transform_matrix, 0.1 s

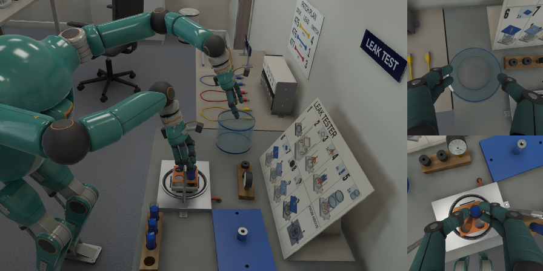R 603 -30 114, 39 -1 -92, 2 -100 2, 15, tips 0 -17 145, 12 15 147, -12 16 147. L 688 257 165, 41 4 -91, 11 -99 1, 81, tips 0 50 146, 12 -48 146, -12 -49 146. Base. Camera 797 -786 775, -17 80 -58, 97 25 6
right matrix: 0.920 0.017 0.392 0.603 0.024 -1.000 -0.014 -0.030 0.392 0.022 -0.920 0.114; gripper: 0.015; thumb: 0.000 -0.017 0.145; index: 0.012 0.015 0.147; middle: -0.012 0.016 0.147
left matrix: 0.904 0.112 0.414 0.688 0.105 -0.994 0.040 0.257 0.416 0.007 -0.910 0.165; gripper: 0.081; thumb: 0.000 0.050 0.146; index: 0.012 -0.048 0.146; middle: -0.012 -0.049 0.146
base: 0.000 0.000 0.000

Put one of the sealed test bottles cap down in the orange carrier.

right matrix: 0.920 0.017 0.393 0.603 0.024 -1.000 -0.014 -0.030 0.392 0.022 -0.920 0.109; gripper: 0.001; thumb: 0.000 -0.008 0.142; index: 0.012 0.008 0.144; middle: -0.012 0.007 0.143
left index: 0.012 -0.049 0.146
